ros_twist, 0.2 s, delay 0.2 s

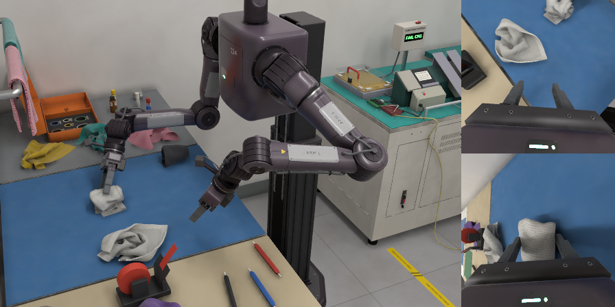R 547 -68 819, 44 55 -71, 6 -81 -59, 72. L 342 248 892, 41 -40 -82, -71 -71 0, 59. Base. Camera 733 1334 1744, -35 -79 -50, -91 41 -1

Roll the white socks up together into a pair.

right_twist: {linear: {x: 0.002, y: 0.001, z: 0.001}, angular: {x: 0.00, y: 0.00, z: 0.00}}
right_gripper: {position: 0.066}
left_twist: {linear: {x: 0.000, y: 0.000, z: 0.000}, angular: {x: 0.00, y: 0.00, z: 0.00}}
left_gripper: {position: 0.059}
cmd_vel: {linear: {x: 0.000, y: 0.000}, angular: {z: 0.00}}
